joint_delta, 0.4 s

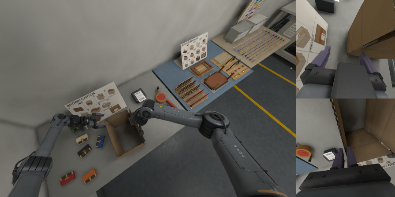R joints 58 9 -88 85 -59 -38 123, 440 96 284, 24 27 -93, -47 87 13, 14. L joints 21 40 -21 47 -71 5 -3, 458 359 176, 22 -66 -72, -90 -43 12, 94. Torso joints 760. Base. Head 0 63. Camera 223 0 1033, 45 0 -89, 0 -100 0

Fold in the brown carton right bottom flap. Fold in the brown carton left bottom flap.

R510507502525485496516512 L527513475505485500509500 B500500500
